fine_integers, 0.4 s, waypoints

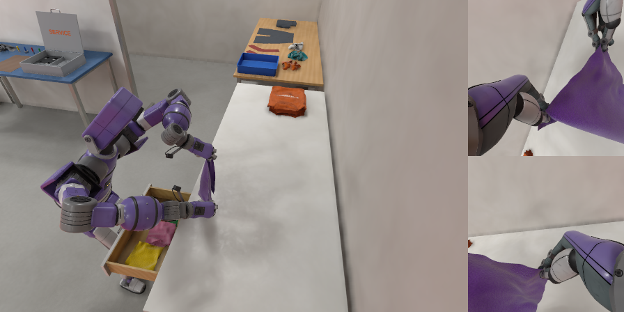R 589 -33 1034, -5 75 -66, 100 7 1, 0, tips 15 43 124, 22 49 125, 7 49 126, -13 47 122. L 530 127 1140, 7 56 -82, -99 11 0, 0, tips 11 -44 124, 22 -48 125, 8 -56 129, -12 -47 122. Base. Camera 869 -733 1956, -19 73 -66, 96 27 2
58858,-3343,103384,-16402,-17753,-7573,0,1465,4320,12397,2192,4929,12537,710,4925,12575,-1255,4696,12172,53037,12746,113967,-17633,19635,5413,0,1066,-4438,12400,2163,-4802,12486,789,-5577,12858,-1246,-4705,12191,0,0,0

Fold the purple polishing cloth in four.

59353,-4922,104788,-16561,-19208,-6277,0,1988,7842,10413,1851,2648,11361,513,3706,11928,-1255,4765,12171,51827,11875,113058,-18782,20580,4202,0,1958,-7989,10489,1859,-2790,11439,474,-3885,11956,-1246,-4726,12190,-6,63,2
